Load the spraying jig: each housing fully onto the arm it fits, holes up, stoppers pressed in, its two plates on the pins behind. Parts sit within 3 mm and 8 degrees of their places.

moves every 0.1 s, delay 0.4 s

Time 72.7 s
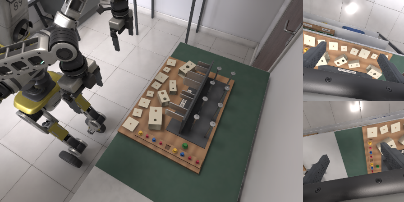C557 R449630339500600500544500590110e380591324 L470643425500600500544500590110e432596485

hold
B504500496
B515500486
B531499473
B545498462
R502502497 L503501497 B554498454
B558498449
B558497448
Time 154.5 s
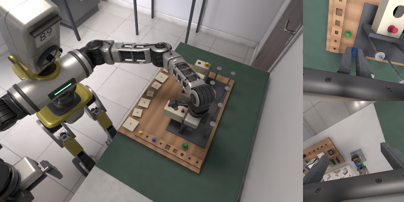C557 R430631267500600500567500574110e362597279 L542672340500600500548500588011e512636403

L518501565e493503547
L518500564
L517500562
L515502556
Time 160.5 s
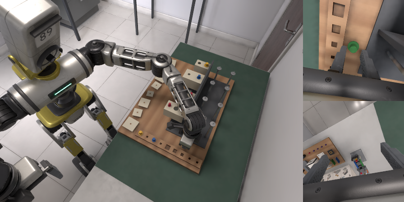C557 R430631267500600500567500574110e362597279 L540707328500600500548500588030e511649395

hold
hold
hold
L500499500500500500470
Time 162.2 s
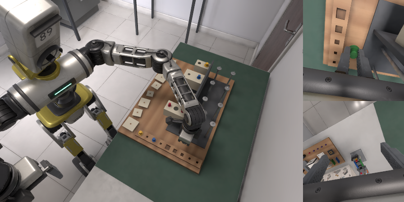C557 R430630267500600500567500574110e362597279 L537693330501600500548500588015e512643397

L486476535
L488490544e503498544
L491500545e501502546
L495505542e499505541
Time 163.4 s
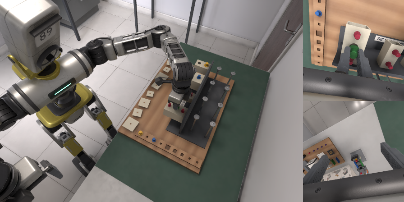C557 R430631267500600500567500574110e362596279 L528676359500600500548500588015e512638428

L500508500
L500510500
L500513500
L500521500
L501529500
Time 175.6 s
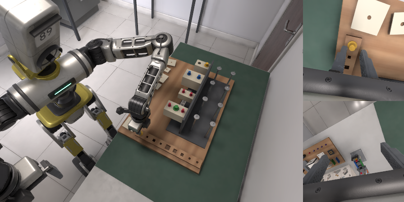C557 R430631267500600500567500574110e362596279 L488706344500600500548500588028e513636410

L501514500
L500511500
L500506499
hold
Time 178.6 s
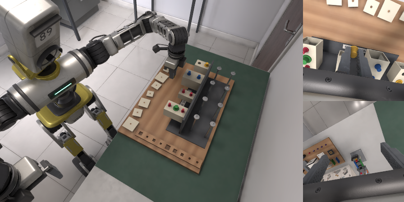C557 R430631267500600500567500574110e362597279 L529667401499600499548501588013e498642460

L547504548
L544510536
L538520517
L528525503
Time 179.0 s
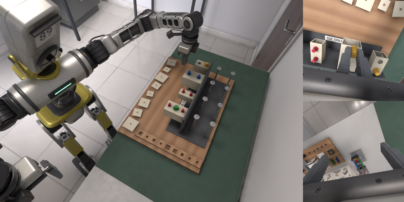C557 R430630267500600500567500574110e362596279 L545665419499600499548501588013e496641463

L516524497
L507518497
hold
L501502500
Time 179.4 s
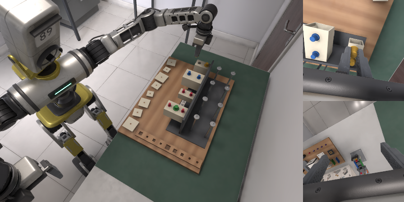C557 R430630267500600500567500574110e362596279 L562671432499600499548501588013e499638458

hold
L500500500
L500501500
L500505500
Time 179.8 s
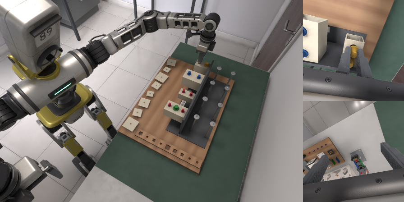C557 R430631267500600500567500574110e362596279 L565677431500600500548500588013e500639457

L500509500500500499500
L500511500
L500515500
L500525500
L501525500
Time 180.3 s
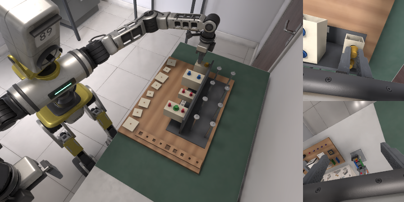C557 R430631267500600500567500574110e362596279 L565679431500600500548500588013e499640458

L501511501
L502502501
L501500501
hold
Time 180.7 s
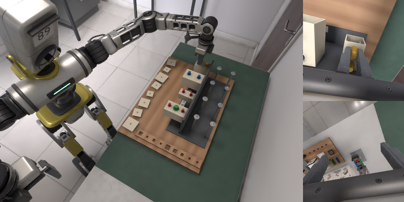C557 R429630267501600500567500574110e362596279 L564681430503600500548499588013e499641459

L501501500
hold
L501501500500500500534
L501500500
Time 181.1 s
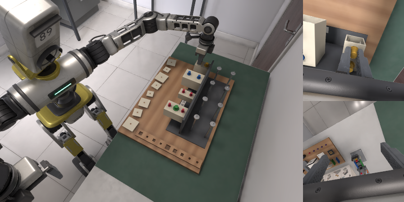C557 R430631267500600500567500574110e362597279 L565681431501600500548500588013e499641458

L501500500
hold
hold
hold
L500496500
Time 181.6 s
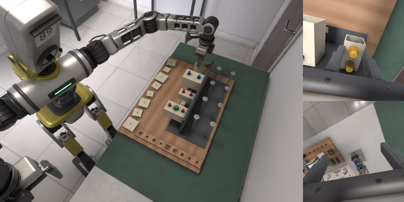C557 R430630267500600500567500574110e362596279 L565681431501600500548500588047e499640458

L500486500
L492484503
L474492511499501498500
L460504518498502497500
L455514520498503497500
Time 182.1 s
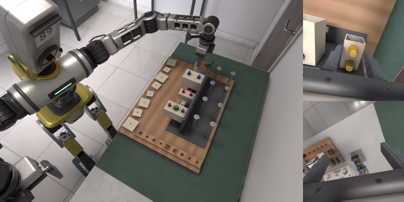C557 R430630267500600500567500574110e362596279 L565679431501600500548500588047e500640458

L457523518498503497500e464548528
L460532516497503496500e461543524
L463538515497503497500e454531524
L465541516498503497500e449517524
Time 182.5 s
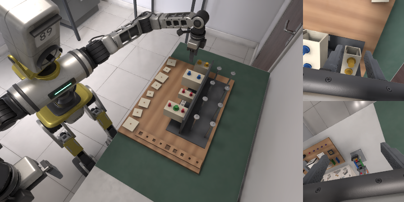C557 R430630267500600500567500574110e362596279 L551679437505600497550500586047e489651470

L468540514498503496500e450511520
L472537512498503497500
L479531509498502498500
L486525506
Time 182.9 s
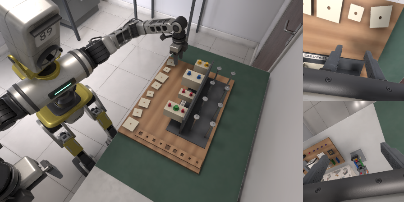C557 R430630267500600500567500574110e362596279 L535694444511599493554500584047e470666480

L492517503499501500500
L497508501
L500502500500500500500
L500500500
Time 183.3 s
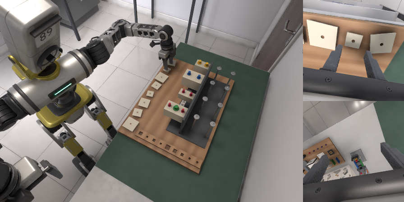C557 R430630267500600500567500574110e362597279 L525708448514599491557500583047e455670485

hold
L500503500
L499510499e498504499
L499513499e497505499
L500507500
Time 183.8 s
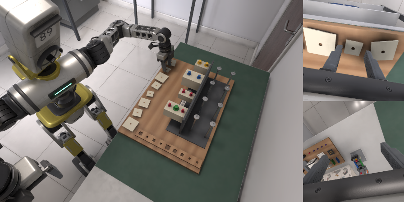C557 R430631267500600500567500574110e362597279 L524710448514598490557500582047e453670485

hold
hold
hold
L500500500500500500483
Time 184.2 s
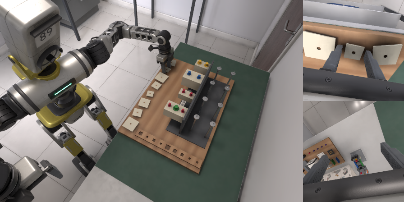C557 R430630267500600500567500574110e362597279 L524714448514599490557500582047e452671484

hold
hold
hold
L500497500500500500493
L500489500500500500504
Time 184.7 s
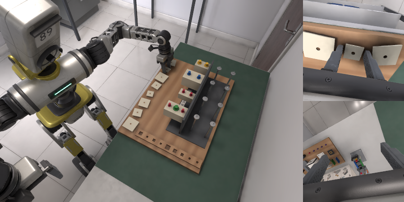C557 R430631267500600500567500574110e362597279 L524714448514598490557500582035e452671484

L503480493
L509471480500499500500
L514463468e537488493
L517457460500499500500e545484489
L518455457500498500500e549476485
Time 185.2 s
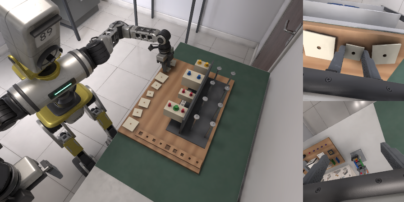C557 R430630267500600500567500574110e362597279 L524710448514598490557500582035e454670485

L518454457500498500500e548473481
L519453457
L519453457500498500500
L520456455
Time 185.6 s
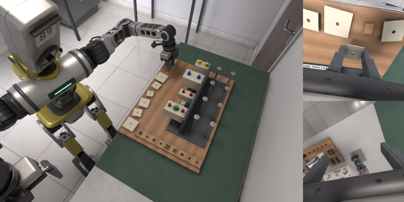C557 R430631267500600500567500574110e362597279 L530694433515598491555500583035e472662480

L522461453
L526470449499499499500
L530481446499498499500
L533490444500498499500e525471450
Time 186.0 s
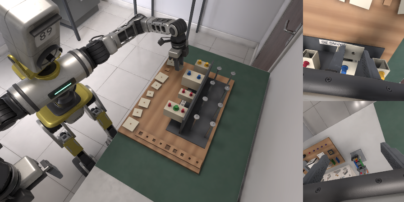C557 R430630267500600500567500574110e362596279 L538674415514599491553500585035e491648468

L535497444500498499500e522474445
L538502446e518481442
L541509450500499499500
L541515459500499499500
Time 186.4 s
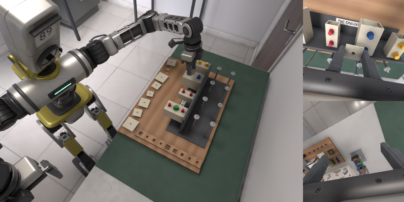C557 R430631267500600500567500574110e362597279 L550662392514599491551500586035e504634448

L538520470499499499500
L531523482499499499500
L519522492
L510517498
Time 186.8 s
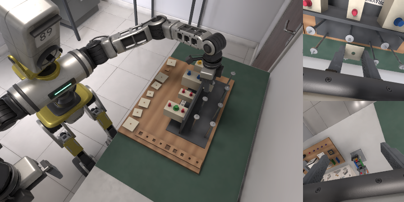C557 R430631267500600500567500574110e362597279 L566664370514599492549500587035e511629421

hold
L501502501
hold
hold
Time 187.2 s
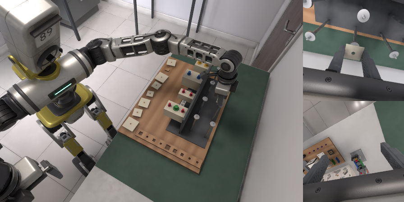C557 R430631267500600500567500574110e362597279 L577673362515599492548500588035e512633410

L500504500
L501508500501500500500
L501512501
L500513500
L500509500
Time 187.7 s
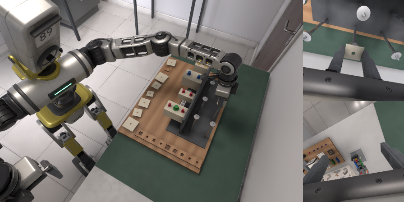C557 R430631267500600500567500574110e362597279 L577674363515598492548500588035e512633410

L500503500
hold
hold
L500501500500500500512
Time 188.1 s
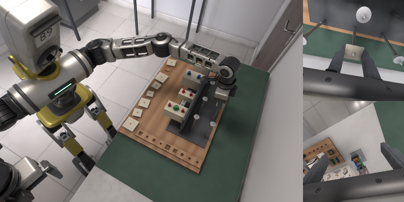C557 R430631267500600500567500574110e362597279 L577679363515599492548499588035e513635411

hold
hold
hold
L500499501
hold
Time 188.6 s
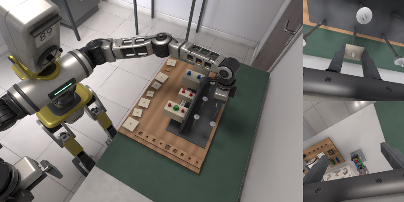C557 R430631267500600500567500574110e362597279 L577679363515598492548499588047e513635411

L500494500
L500485500
L493476503500499501500e497486504
L479471510501498502500
L466475518501497502500
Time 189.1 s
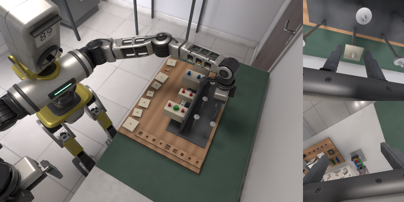C557 R430630267500600500567500574110e362597279 L577679363515599492548499588047e513635411

L456487523501496502500
L450496526501496503500
L445499529501496503500e489506551
L440500531501495503500e485507550
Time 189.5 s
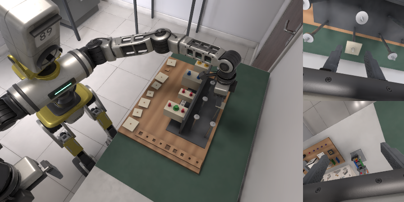C557 R430631267500600500567500574110e362596279 L572668366514599493546499589047e511630419

L438502531501495504500
L439505531501496504500
L442516530501496504500
L446528528501495504500
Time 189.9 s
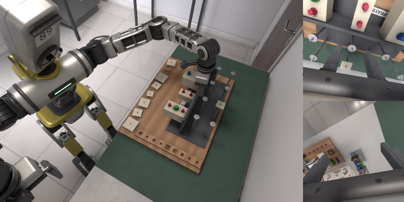C557 R430631267500600500567500574110e362597279 L550666377512599495541499591047e507632442

L453541524502495504500
L460551520502495504500
L465556517501496504500
L468554516501496504500
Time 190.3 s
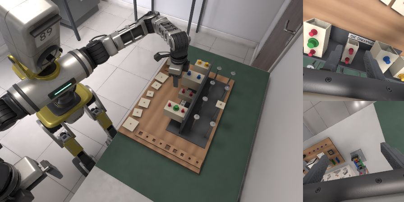C557 R430630267500600500567500574110e362597279 L525671390508600497535500594047e499641459

L473548514501496503500
L478541511501497503500
L486531507e489509508
L492521504500499501500e494506505
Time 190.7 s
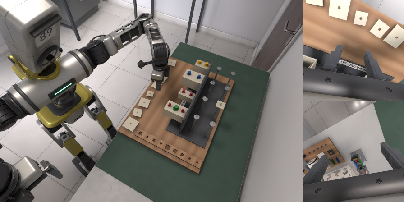C557 R430631267500600500567500574110e362597279 L508693398503600499528500596047e490650469

L497510502
hold
hold
L500501500
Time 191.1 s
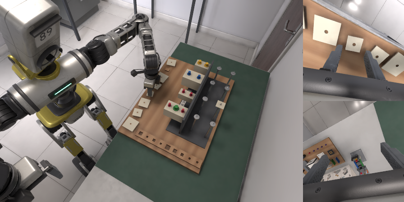C557 R430630267500600500567500574110e362596279 L500709403500600500525500597047e485653473

L500507499
L499512499
L500509500
L500503500
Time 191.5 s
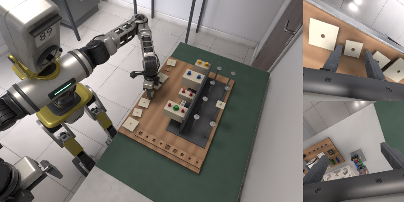C557 R430631267500600500567500574110e362596279 L499710403500600500524500597047e485653474

hold
hold
L500500500500500500483
hold
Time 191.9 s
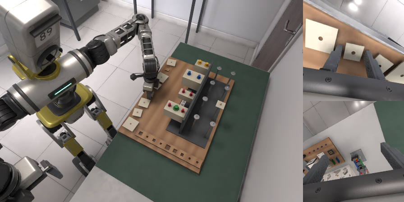C557 R430630267500600500567500574110e362596279 L499714403500600500524500597047e485653473

hold
hold
L500499500500500500493
L500492500500500500504
L502484499
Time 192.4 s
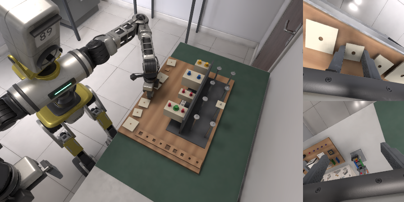C557 R430631267500600500567500574110e362596279 L499714403500600500524500597035e485653473

L514475493500502500500
L527468487500504500500
L534464483500504500500
L536462481500505500500
L536461481500505500500
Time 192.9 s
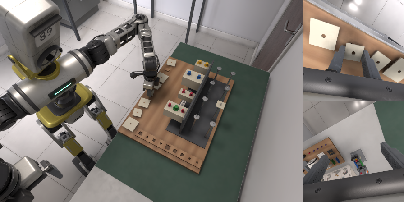C557 R430630267500600500567500574110e362596279 L501707402500600500525500597035e487652472

L537461481499505500500
L537462481499505499500
L538463481500505499500e517476470
L540467480500505499500
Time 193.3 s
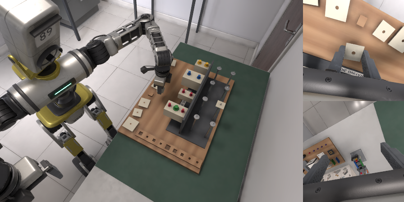C557 R430631267500600500567500574110e362596279 L516691394499600500532500595035e497646462

L544472479500505499500
L547482477500505500500
L549491476500505500500
L547499477500504499500
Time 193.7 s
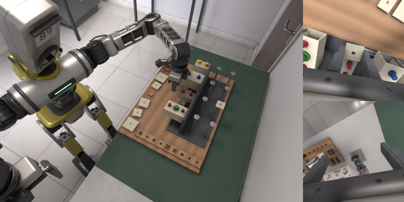C557 R430631267500600500567500574110e362597279 L533675386500600500539500592035e504636450

L541506480500503498500
L529512486500502499500e505499470
L518514492500501499500
L509510497
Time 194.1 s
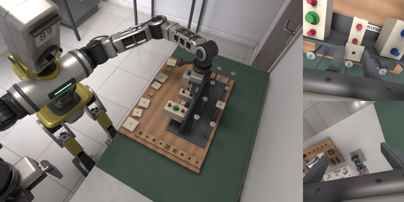C557 R430631267500600500567500574110e362597279 L553670375499600500546501589035e510631431

hold
hold
hold
L500504500501500500500
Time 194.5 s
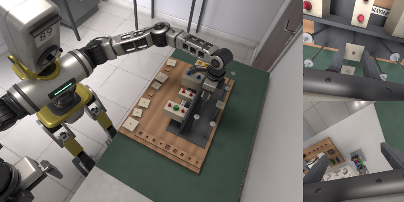C557 R430631267500600500567500574110e362597279 L562674371500600500548500588035e512631422

L500508501
L500512501
L500513501500500501500
L500509500
hold
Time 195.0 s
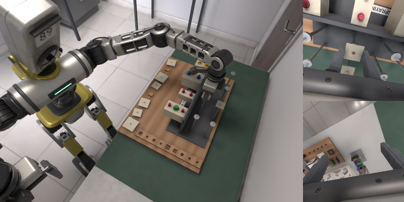C557 R430630267500600500567500574110e362597279 L562675371500600500548500588035e512632422

hold
L500501500500500500529
hold
hold
